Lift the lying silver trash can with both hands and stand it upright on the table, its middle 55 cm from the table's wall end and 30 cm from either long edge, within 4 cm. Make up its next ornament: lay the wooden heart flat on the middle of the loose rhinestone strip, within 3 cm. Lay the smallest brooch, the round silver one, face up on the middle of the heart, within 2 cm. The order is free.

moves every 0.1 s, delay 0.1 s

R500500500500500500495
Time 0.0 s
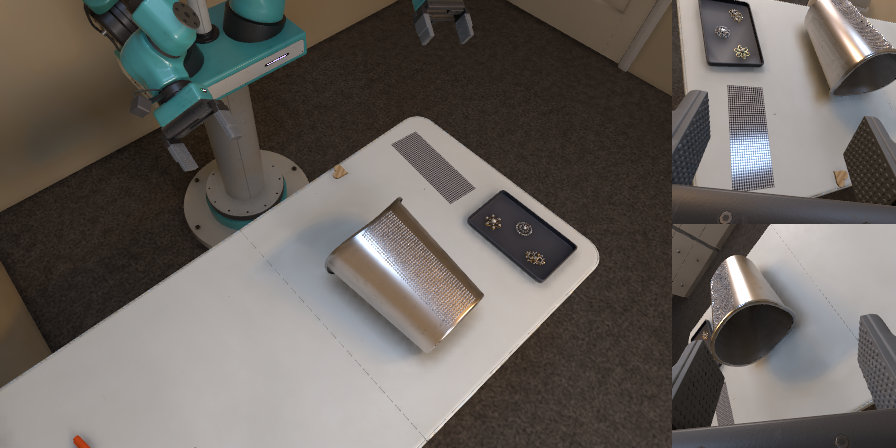C557 R450664393554550432418551473094 L565668480524542412409478465094

R502503500501499502500 L498502497502500500500
R505508499502497504500 L495506493505501501492
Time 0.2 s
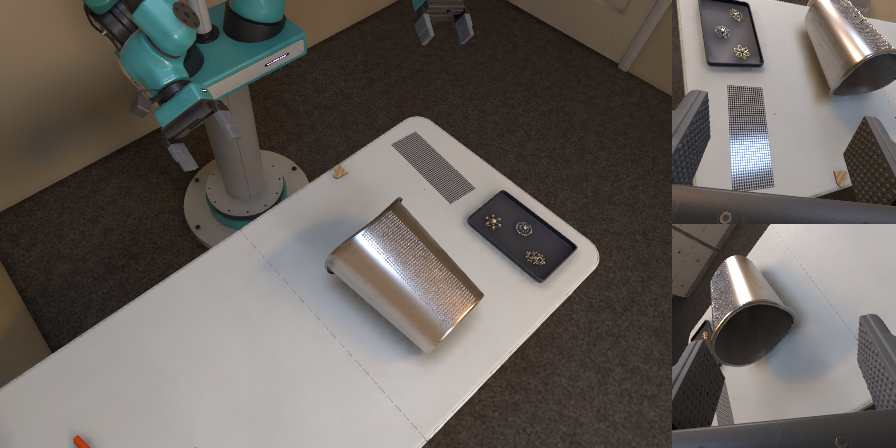C557 R450664393554550432418551473089 L565668480524542412409478464094

R508513498503493506500 L490511488508502502500
R511518498504491508492 L486516483511502502500
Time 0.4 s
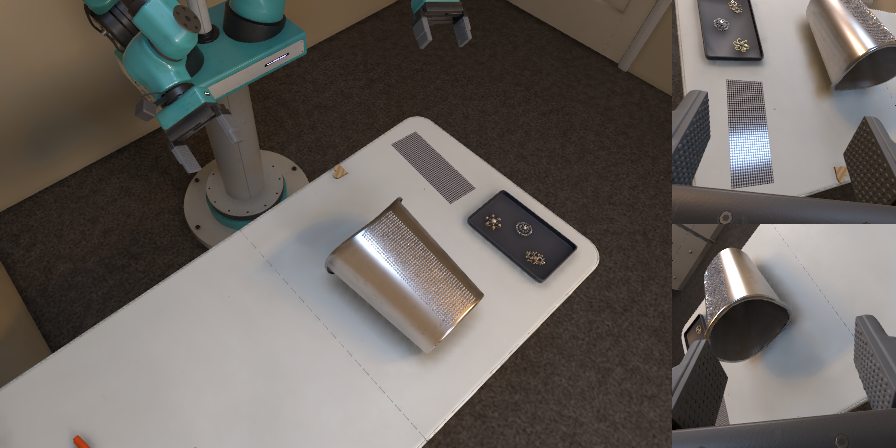C557 R452666393554554435417548471089 L563670478523546414409479464090

R513521498505490509500 L484518479512501500500
R513521497505489507500 L484518479513501499500
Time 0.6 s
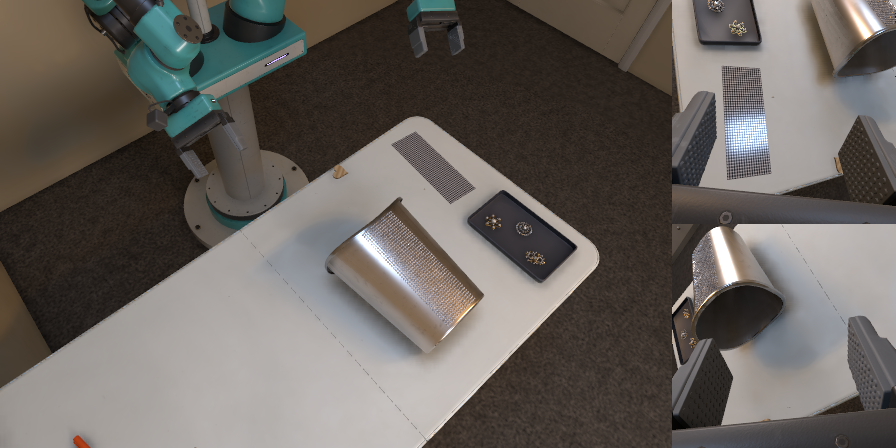C557 R454670392554559441416544467081 L560674474521554418409481464086

R514520497504488504500 L485518480512500498492
R514520498503486502500 L485517478511497495500
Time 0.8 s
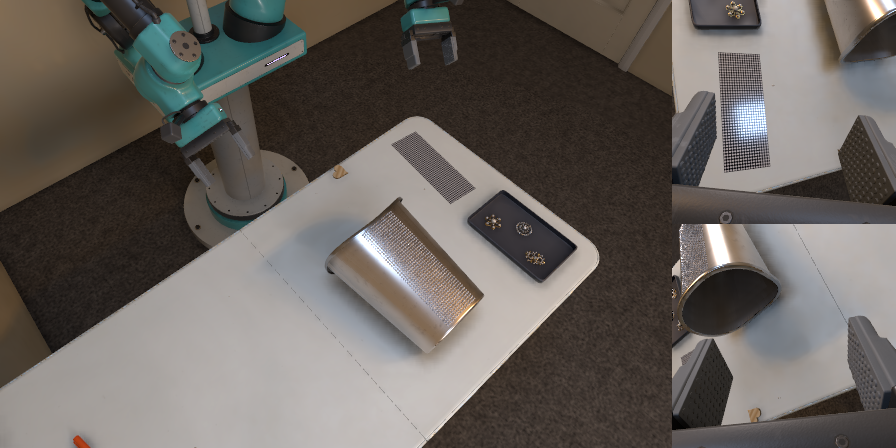C557 R457675392556564448418541461081 L556678469521561424408485463082

R513519499503486501491 L485518480510496495500
R511516498502488500500 L486515482507497495500
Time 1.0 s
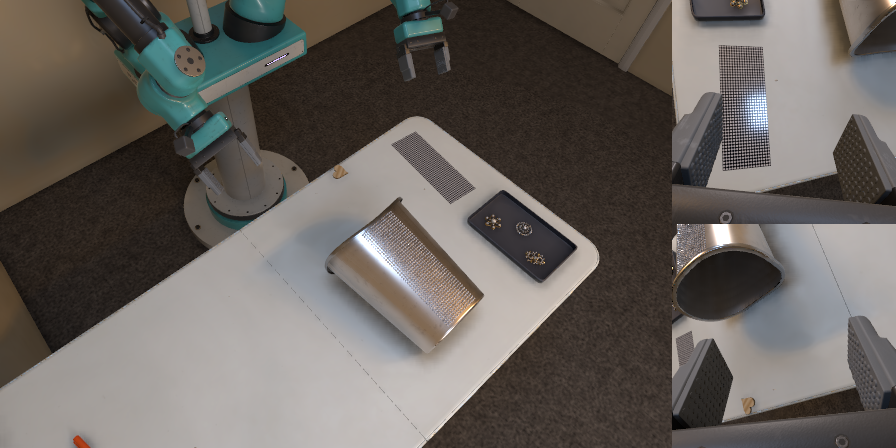C557 R461679391561566456422541453077 L553682464526566429409492460078

R510512498500491498500 L490512485504498494500
R509511497499493497500 L490511485503499494500
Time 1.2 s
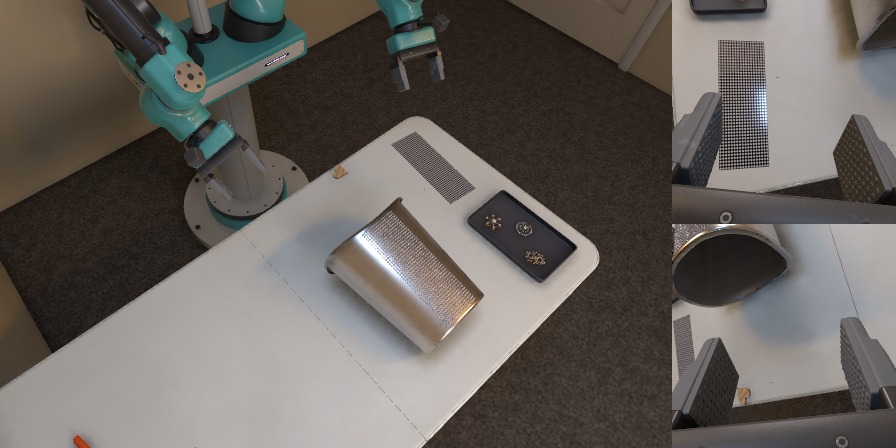C557 R463683391564567462425541448072 L551685461529568433409497458078

R511513497499492496500 L488512482503499493490
R515518498499489494500 L485519477502498490500
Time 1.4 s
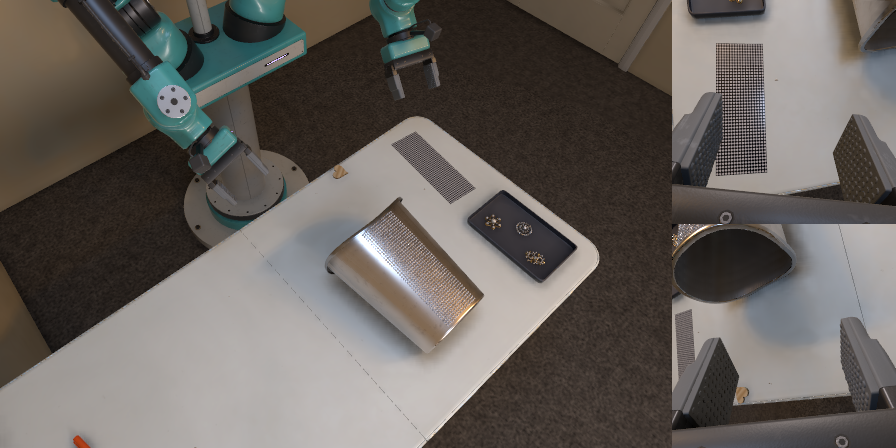C557 R465685390567565465429542443072 L549687457533568435410503457078

R516522497497488492492 L480522470500497488500
R518524495494488490500 L479522466496498487500
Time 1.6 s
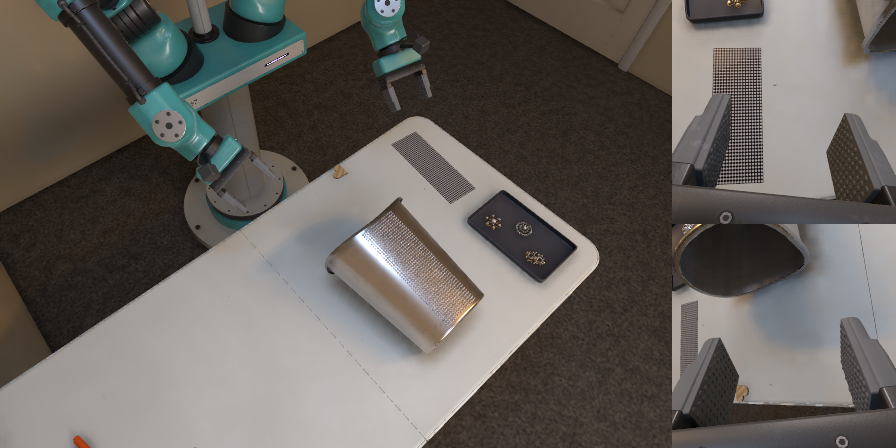C557 R469690390573561470437545437072 L545692452540566436411511456068

R518522495492490490500 L479520468492499488490
R518523495490493489500 L479520469489501491500
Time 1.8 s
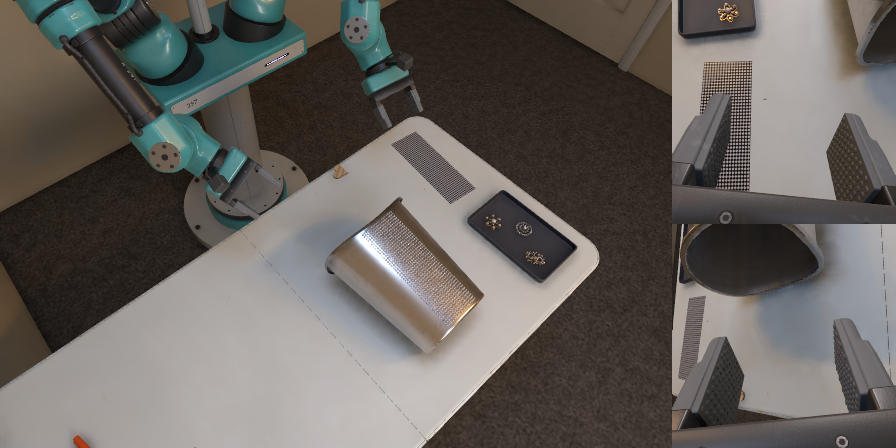C557 R474696388581552474448545428064 L539698442548557433413518454059

R517521495489495489493 L481518472488502493500
R516521493488498490500 L482516474487503495500
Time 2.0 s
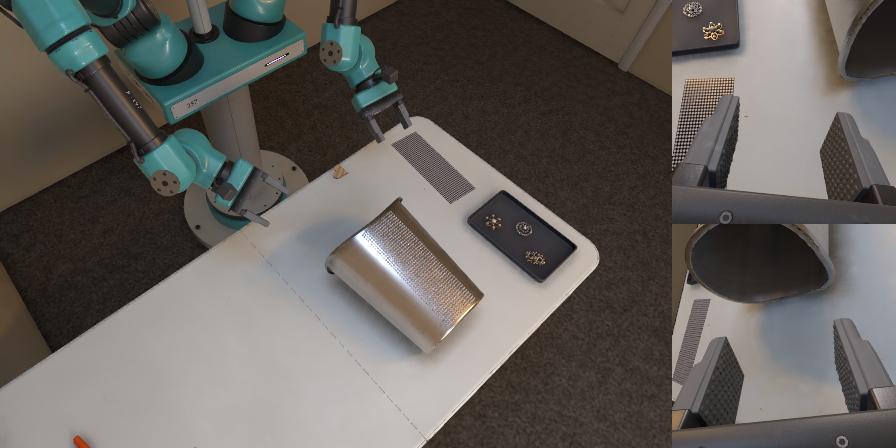C557 R477699388585545473453544424060 L536700438549550429413518454058

R515519493486500491500 L484514476486503498500
R514518493485502493500 L486513477485504500500
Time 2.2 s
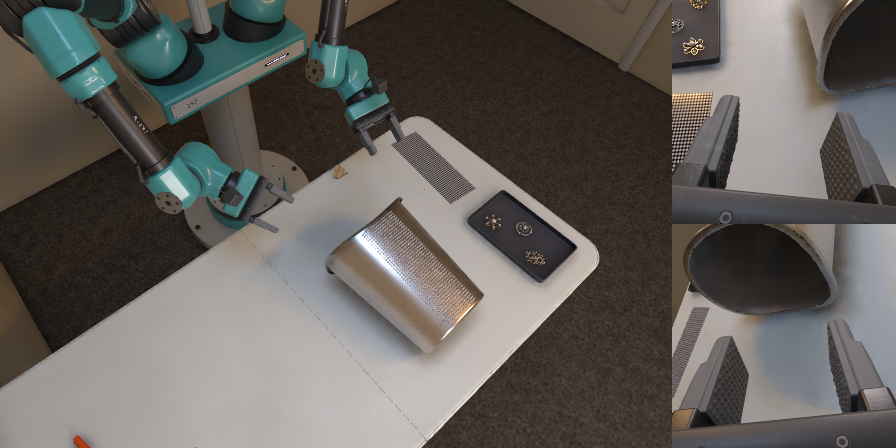C557 R480704386588536470457539419057 L532704432549541423413516454058

R513516491485503495493 L489513479486504501492
R512514491486504496500 L493513481486504502500
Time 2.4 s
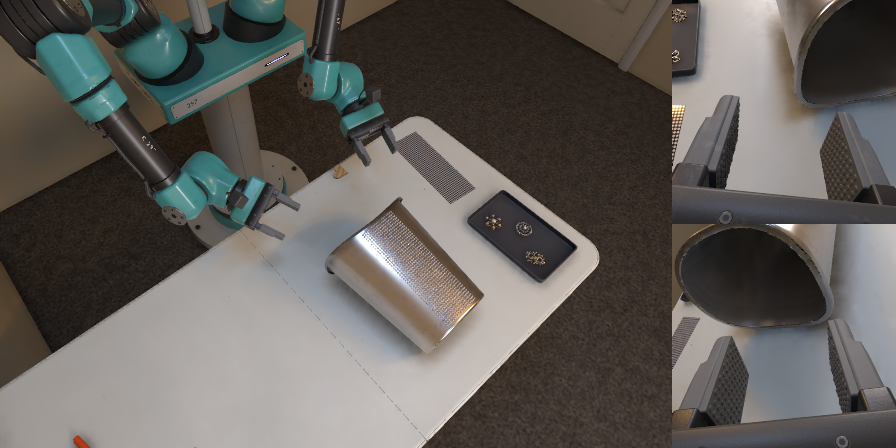C557 R483707384589529465457532416053 L529707427546533417411511455058

R510511491486505497500 L496512482486503503500
R509510492487505499500 L499512483487503503500
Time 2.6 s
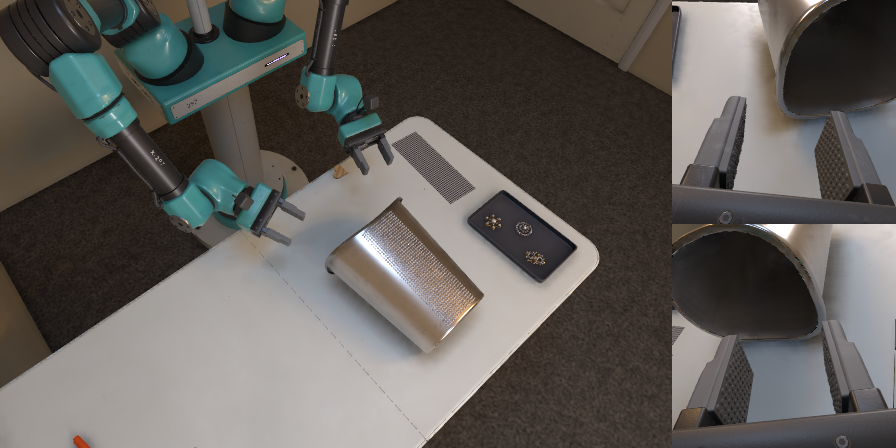C557 R486710382589522459455524414050 L528709423543525413410504457050

R509510491488505500500 L502512483489502502500
R510510490489504500500 L506513482492501501500
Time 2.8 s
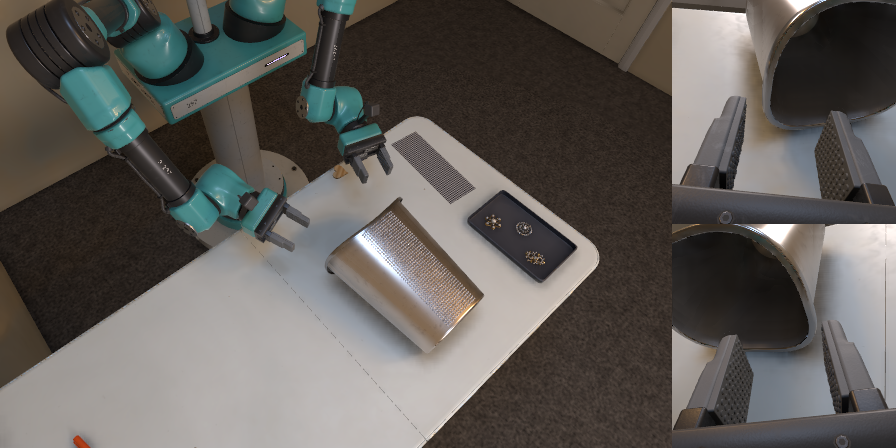C557 R488712380587518454451516414050 L528712419541517410409498458050

R511512489490502500500 L508514482496500500500
R512512489493500501500 L510512485498500499500
